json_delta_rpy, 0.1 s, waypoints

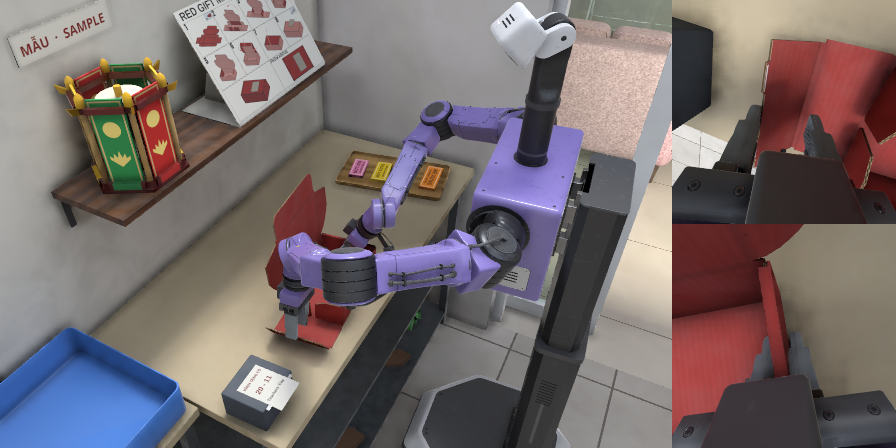R 504 -25 828, 57 1 -82, 4 -100 2, 14. L 473 310 869, -1 20 -98, 5 -98 -21, 47. Base. Camera -45 1104 1947, 35 -69 -63, -91 -42 -3

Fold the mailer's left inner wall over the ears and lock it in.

{"right": {"position": {"x": 2.5, "y": 1.3, "z": -6.4}, "rotation": {"roll": -0.8, "pitch": -1.0, "yaw": 0.0}, "grip": 0.13}, "left": {"position": {"x": 2.0, "y": -27.8, "z": 6.0}, "rotation": {"roll": 0.1, "pitch": 0.0, "yaw": -0.1}, "grip": 0.48}, "base": {"forward": 0.3, "left": 0.0, "turn_left": 0.0}}
